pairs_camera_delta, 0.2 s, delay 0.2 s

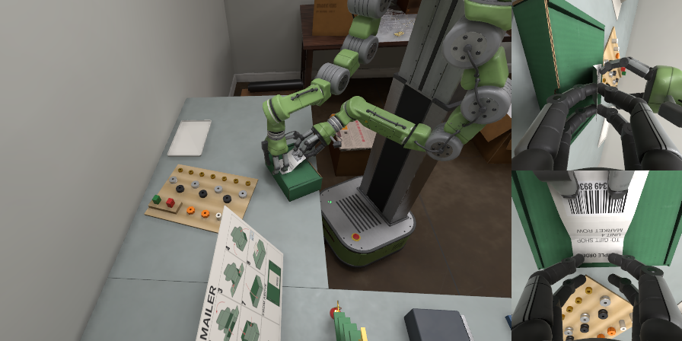R 76 -18 1057, 5 69 72, 38 66 -65, 34, tips 18 -25 146, 18 25 146, -18 25 147, -18 -26 147. L 168 -70 1059, -77 62 18, -52 -43 -74, 0, tips 19 5 146, 18 -5 145, -18 -5 145, -18 6 146. Base. Camera 852, -8 -68 -73

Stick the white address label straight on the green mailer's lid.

R: position x=+1 y=+2 z=+4 rotation rx=+0.0 ry=+0.0 rz=+0.1 grip=+2 thumb thumb_x=+0 thumb_y=+0 thumb_z=+0 index index_x=+0 index_y=+1 index_z=+1 middle middle_x=+0 middle_y=+0 middle_z=+0 ring ring_x=+0 ring_y=+0 ring_z=+0 | L: position x=+0 y=-1 z=-1 rotation rx=-0.1 ry=-0.1 rz=+0.1 thumb thumb_x=+0 thumb_y=+3 thumb_z=+0 index index_x=+0 index_y=-3 index_z=+0 middle middle_x=+0 middle_y=-3 middle_z=+0 ring ring_x=+0 ring_y=+3 ring_z=+0
